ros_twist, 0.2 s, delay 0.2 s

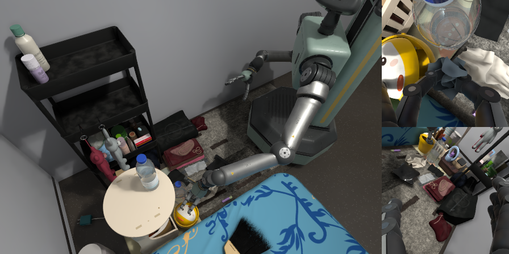R 391 18 368, 41 85 -34, 77 -12 63, 126, tips 0 -75 145, 23 74 147, 0 74 147, -23 74 147. L 520 653 162, 35 6 -94, -21 -97 -14, 0, tips 0 14 146, 23 -92 137, 0 -3 148, -23 -93 137. Camera 398 1082 1352, 16 -58 -80, -97 -24 -2

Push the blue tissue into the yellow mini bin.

right_twist: {linear: {x: 0.000, y: 0.000, z: 0.000}, angular: {x: 0.00, y: 0.00, z: 0.00}}
right_gripper: {position: 0.126}
right_thumb: {thumb_x: 0.000, thumb_y: 0.000, thumb_z: 0.000}
right_index: {index_x: 0.000, index_y: 0.000, index_z: 0.000}
right_middle: {middle_x: 0.000, middle_y: 0.000, middle_z: 0.000}
right_ring: {ring_x: 0.000, ring_y: 0.000, ring_z: 0.000}
left_twist: {linear: {x: 0.004, y: 0.041, z: -0.015}, angular: {x: 0.12, y: -0.02, z: 0.01}}
left_gripper: {position: 0.000}
left_thumb: {thumb_x: 0.000, thumb_y: 0.000, thumb_z: 0.000}
left_index: {index_x: 0.000, index_y: 0.007, index_z: 0.004}
left_middle: {middle_x: 0.000, middle_y: 0.000, middle_z: 0.000}
left_ring: {ring_x: 0.000, ring_y: 0.000, ring_z: 0.000}
